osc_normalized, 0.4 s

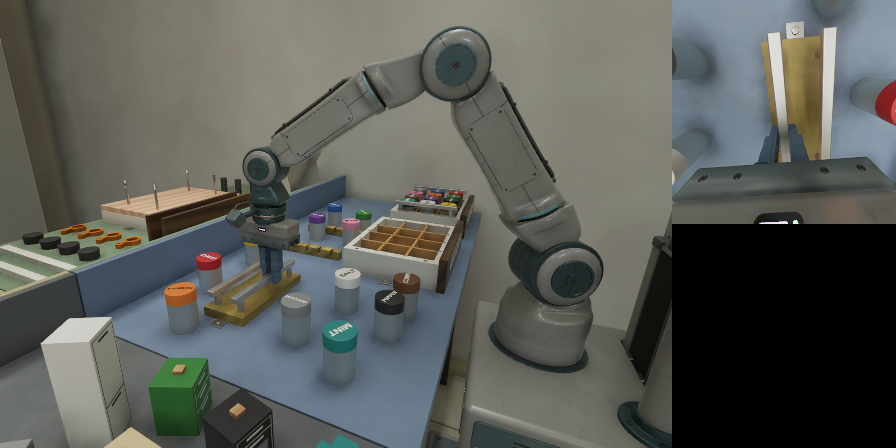R 561 130 46, 0 0 -100, 100 -2 0, 13. Base. Camera 181 673 363, 38 -87 -30, -91 -41 2

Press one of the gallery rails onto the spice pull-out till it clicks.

[-0.003, -0.003, 0.078, 0.000, 0.000, -0.007, 1.00, 0.000, 0.000, 0.000]
